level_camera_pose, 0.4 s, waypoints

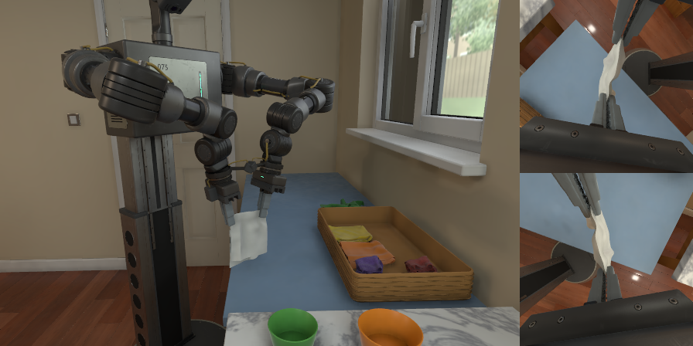R -91 322 828, 15 98 10, 55 0 -84, 4. L -2 323 885, -22 97 -14, -55 0 84, 3. Base. Camera 1299, 0 22 98, 100 2 0
R477580457515598510555500416004 L500581471478597486445500584003 B500500500

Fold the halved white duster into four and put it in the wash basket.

R472580452512598514575501434006 L489580471483597480425500566000
